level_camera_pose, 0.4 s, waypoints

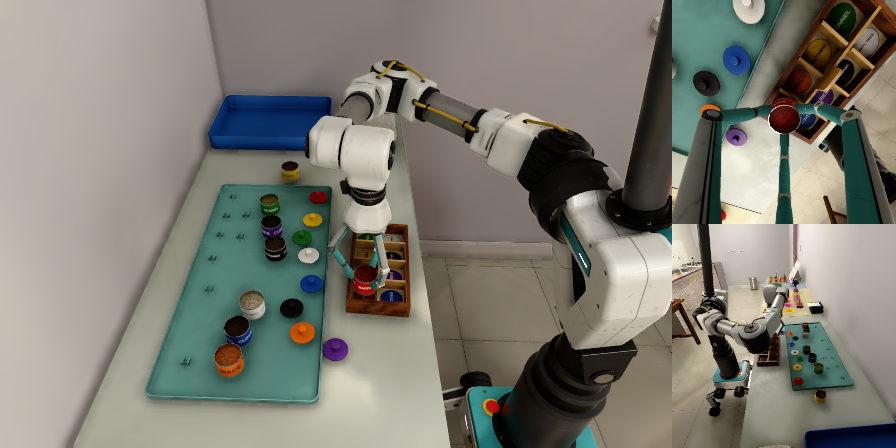R 61 672 594, 2 100 0, 100 -2 -4, 42, tips 0 -26 199, 23 14 199, -24 15 199. Base. Camera 753, 0 67 74, 100 0 0
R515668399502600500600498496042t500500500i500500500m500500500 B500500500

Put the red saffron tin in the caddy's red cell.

R515675399500600500600500496027t500517495i476485491m524486491
